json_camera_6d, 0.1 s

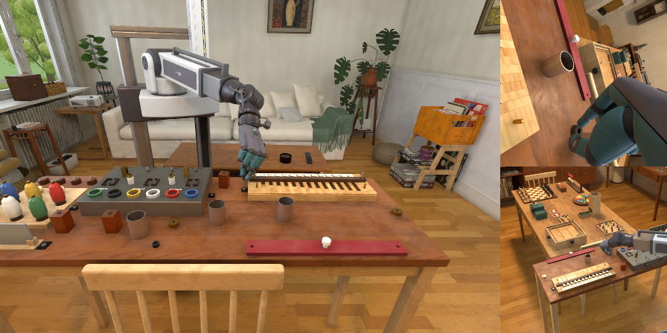R -13 22 698, -38 90 23, 46 40 -80, 0, tips 15 35 122, 16 61 122, 7 34 77, -8 30 69, -17 31 62. Base. Camera 426, 2 -90 -44
{"arm": {"position": [-0.013, 0.022, 0.698], "rotation": [0.806, 0.194, 0.559, 0.456, 0.398, -0.796], "gripper": 0.000, "thumb": [0.015, 0.035, 0.122], "index": [0.016, 0.061, 0.122], "middle": [0.007, 0.034, 0.077], "ring": [-0.008, 0.030, 0.069], "little": [-0.017, 0.031, 0.062]}, "base": [0.000, 0.000, 0.000]}

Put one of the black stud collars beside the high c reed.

{"arm": {"position": [0.005, -0.001, 0.747], "rotation": [0.887, 0.311, 0.340, 0.185, 0.437, -0.880], "gripper": 0.000, "thumb": [0.015, 0.040, 0.120], "index": [0.017, 0.053, 0.120], "middle": [0.007, 0.033, 0.077], "ring": [-0.008, 0.029, 0.068], "little": [-0.016, 0.031, 0.062]}, "base": [0.000, 0.000, 0.000]}
